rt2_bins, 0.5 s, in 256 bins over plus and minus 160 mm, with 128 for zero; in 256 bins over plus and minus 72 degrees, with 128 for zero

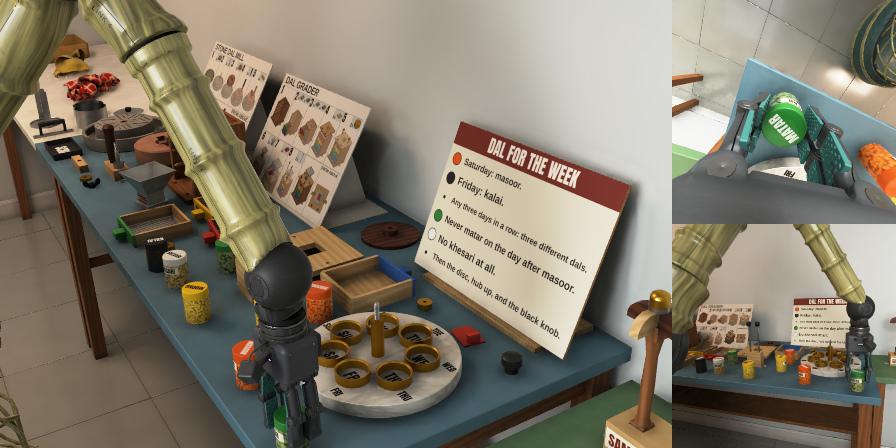R 510 -615 56, 0 0 -100, -17 99 0, 46. Base. Camera 176 -1436 757, 41 81 -41, 88 -47 -4

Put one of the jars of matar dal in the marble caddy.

0 174 138 176 128 129 142 162 128 128 128
